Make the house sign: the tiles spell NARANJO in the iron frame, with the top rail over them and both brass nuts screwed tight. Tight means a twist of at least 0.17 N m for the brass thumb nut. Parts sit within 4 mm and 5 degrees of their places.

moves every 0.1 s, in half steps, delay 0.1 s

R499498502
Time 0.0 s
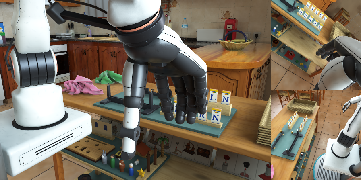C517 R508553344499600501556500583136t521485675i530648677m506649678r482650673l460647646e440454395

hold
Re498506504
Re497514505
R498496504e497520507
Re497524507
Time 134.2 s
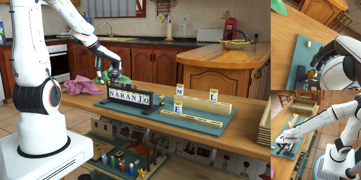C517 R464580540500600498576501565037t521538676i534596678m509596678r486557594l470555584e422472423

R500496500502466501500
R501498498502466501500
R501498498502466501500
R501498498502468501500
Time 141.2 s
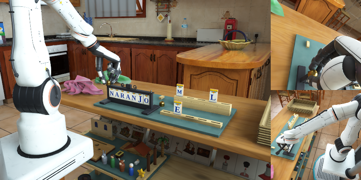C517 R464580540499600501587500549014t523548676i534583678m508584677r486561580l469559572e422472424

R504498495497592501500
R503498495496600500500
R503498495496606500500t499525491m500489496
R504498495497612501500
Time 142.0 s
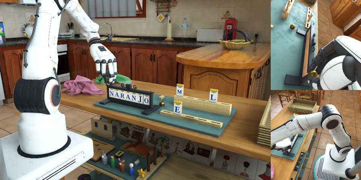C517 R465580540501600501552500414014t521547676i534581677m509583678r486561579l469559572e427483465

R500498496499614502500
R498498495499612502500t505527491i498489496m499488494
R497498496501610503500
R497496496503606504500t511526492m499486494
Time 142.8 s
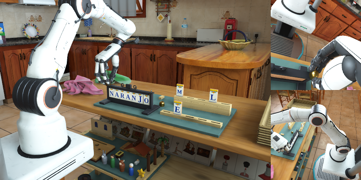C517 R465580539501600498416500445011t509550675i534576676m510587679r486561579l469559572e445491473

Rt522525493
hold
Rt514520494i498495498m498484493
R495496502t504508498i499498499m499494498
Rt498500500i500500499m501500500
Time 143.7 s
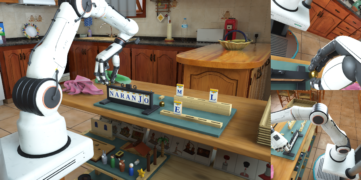C517 R465580539500600500414500450017t513546676i535579677m511590679r486561579l469559572e446490471

Rt505490500i501512500m499508499r500500505l501498505
Rt506492501i500516500m499505499r500498505l501498504
Rt505496501i498511501m499502499r500498509l501498508
Ri498504501r500498507l500499505
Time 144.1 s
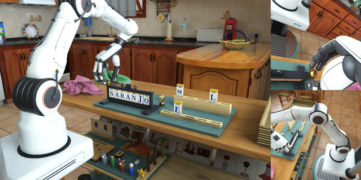C517 R465580539500600500413500450037t518537676i535595677m509597678r486559585l469557577e446490471

Rt502500500i499499501r500499507l500500504
R501496498500498500500m500499500r500500503l501500502
R501480498500484500500t501500500r500500502l501500502
R504460497500466500500r500500501l501500502
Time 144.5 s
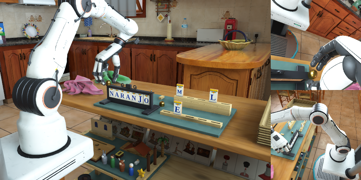C517 R465580539500600500414500450038t521537676i533596678m509596678r486557593l469556582e446490471

R522458491501450498500
R543468485499438497500
R559480480498432499500
R576490477496428498500
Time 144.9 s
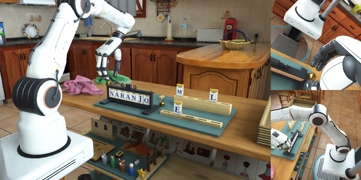C517 R469572538500600502436501423037t521537676i533595678m509596678r486557594l470556584e445491472

R589498472497424496500
R599502470497418496500
R603500468497416496500
R603500468498414495500
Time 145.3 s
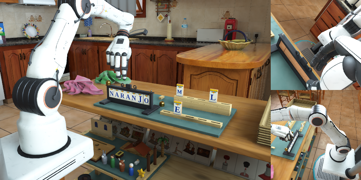C517 R487571533498600501488501401037t521537676i533595678m509596678r486557594l470556584e445491472

R603502468500414496500
R603506468500414496500
R603506468501414494500
R598506468501416494500
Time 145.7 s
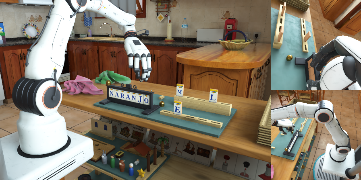C517 R510572526497600500549501413037t521537676i533595678m509596678r486557594l470556584e443484463

R593508469501420494500
R574528476503436495500
R551546482503456495500
R528552489502476496500
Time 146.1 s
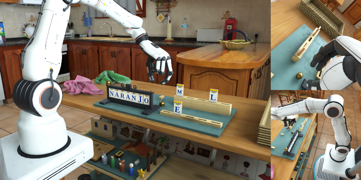C517 R529576521498600500589502454037t521537676i533595678m509596678r486557594l470556584e442479451

R509544495
R501526498
hold
hold
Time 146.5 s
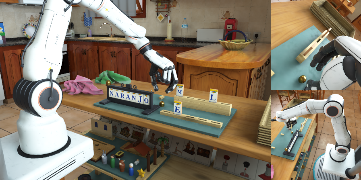C517 R533586520499600500593501464037t521537676i533595678m509596678r486557594l470556584e443479451

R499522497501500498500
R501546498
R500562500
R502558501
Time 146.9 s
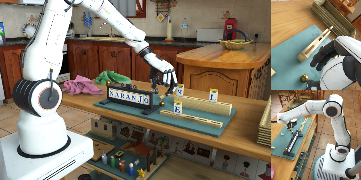C517 R533591519499600500593501464037t521537676i533595678m509596678r486557594l470556584e444480452

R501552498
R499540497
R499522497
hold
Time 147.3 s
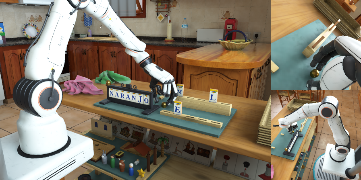C517 R533602520500600500593500464038t521537676i533595678m509597678r486557594l470556584e447482456

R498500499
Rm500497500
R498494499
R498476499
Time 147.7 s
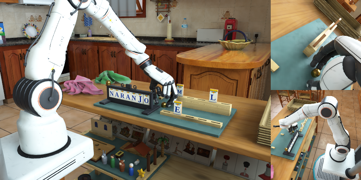C517 R533603520500600500593500464038t521537676i533595678m509597679r486557594l470556584e447483456

R499458497500504500500m500497499
R506468487500518500500m500498499
R511498478500528500500
R509526482500522500500m500501500
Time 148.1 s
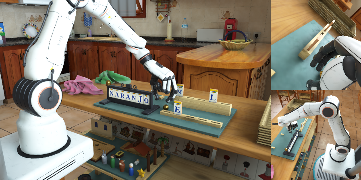C517 R534598518500600500590500456036t521537676i533595678m509594678r486557594l470556584e447482455

R504536493
R499526497
hold
hold
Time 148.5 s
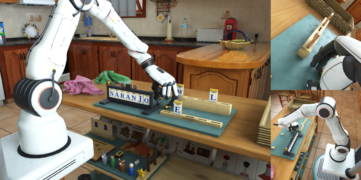C517 R535603517500600500587500450037t521537676i533595678m509595678r486557594l470556584e449484458

hold
Rm500501500
R500488500
R498470499
R500460496500486500500
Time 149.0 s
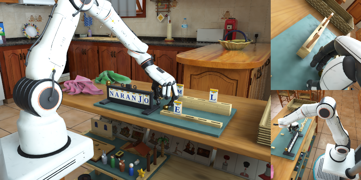C517 R535603517500600500587500450037t521537676i533595678m509596678r486557594l470556584e449484458

R506466492500458500500m500499500
R509478486500434500500
R508488484500422500500
R508494484501424498500
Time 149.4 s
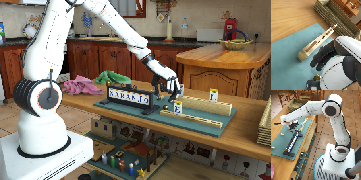C517 R536596515500600500597500476037t521537676i533595678m509596678r486557594l470556584e445479450

R504496487501438498500
R501498489503450499500
R503498490503456499500
R501498489503462499500
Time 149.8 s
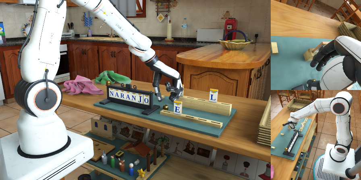C517 R537596513500600499596501529037t521537676i533595678m509595678r486557594l470556584e441476439

R498496490503470499500
R499498488502476501500
R499500488502478501500
R498500490502478501500
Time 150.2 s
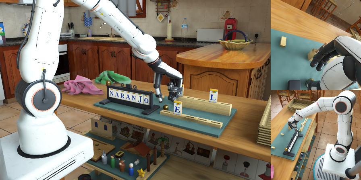C517 R537595511500600499588500548037t521537676i533595678m509595678r486557594l470556584e441475437

R496500489500478500500
R496500489500478500500
R496504489502476501500
R496512489502476501500
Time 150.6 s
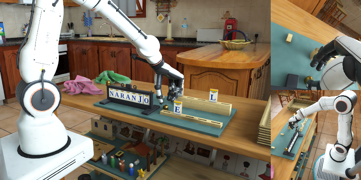C517 R536596509500600499579500562037t521537676i533595678m509595678r486557594l470556584e441475436

R496520489500478500500
R496528494500484500500
R500532496
R499524497
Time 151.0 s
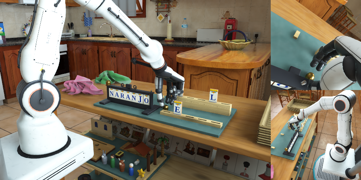C517 R536600507500600499568500573037t521537676i533595678m509595678r486557594l470556584e444476436

hold
hold
hold
hold
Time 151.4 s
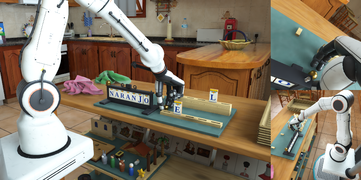C517 R536603507500600500568500574037t521537676i533595678m509595678r486557594l470556584e446476437

hold
R497498501
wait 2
R500500500
hold
Rt500501500i500498500m500499500
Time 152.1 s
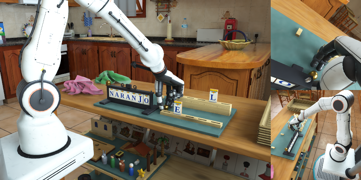C517 R535603507500600500568500574037t521537676i533595678m509595678r486557594l470556584e446476437

R499498497t500504500i500495500m500495500
R498498495t500504500i500495500
Rt500504500i500495500m500495500
R499498497t500504500i500495500m500495500
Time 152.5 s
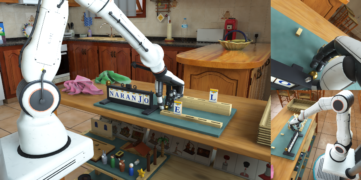C517 R535603507500600500568500574029t521541676i533591678m509591678r486557594l470556584e446476437

Ri500495500m500495500
Rt500504500i500495500m500495500
Rt500499500i500495500m500495500
Ri500495500m500495500
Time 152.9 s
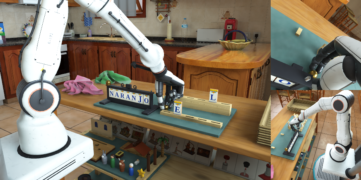C517 R535603507500600500568500574020t522544677i533585678m509585678r486557594l470556584e446476437

Rt500503499i500499499m500499499
Rt500510498i500499499m500499499r500500498l500500499
Rt501515497i499497499m500497498r500500496l500500496
Rt501514497i499495499m500495498r500500496l501501496
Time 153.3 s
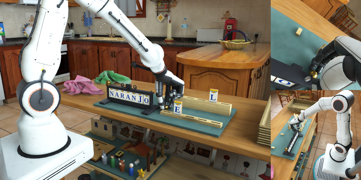C517 R535603507500600500568500574018t522544676i534583678m509584678r486557593l470556584e446476437

Ri499493498m500493497r500500496l501501496
Rr500500496l501501497
Rr500501496l500501497
R498498499r500501496l500501497
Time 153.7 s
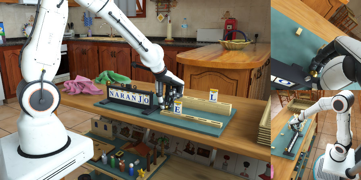C517 R535603507500600500568500574016t522546676i534582678m509584678r486557587l470557578e446476437

R498480499
R498456499r499501496l500501497
R500426500
R499406497
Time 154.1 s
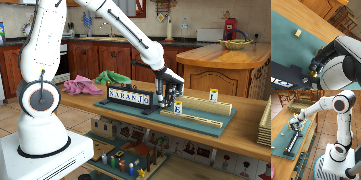C517 R535599507500600500568500574016t522546677i534582678m509584678r486558583l469558575e443475435

R499390497500490500500r500502498l500501498
R495394497500476500500
R470414494499462502500
R437446487499454502500
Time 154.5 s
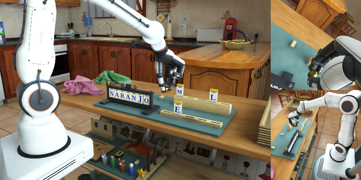C517 R535578507501600500561499579016t522546677i534582678m509584678r486560580l469560572e435473430

R423476485499456502500
R425498486501462503500
R449518491501478503500
R478528496501492503500
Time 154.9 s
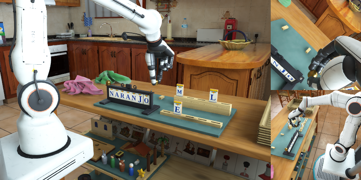C517 R521571504501600500534500594016t522546677i534582678m509584678r486560580l469560572e427472425

R495522497
R501510498
hold
hold
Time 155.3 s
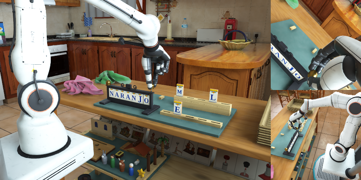C517 R518575503501600500531500595016t522546677i534582678m509584678r486560580l469560572e427472425

R498502499
R498506499
R500510500
R500510500
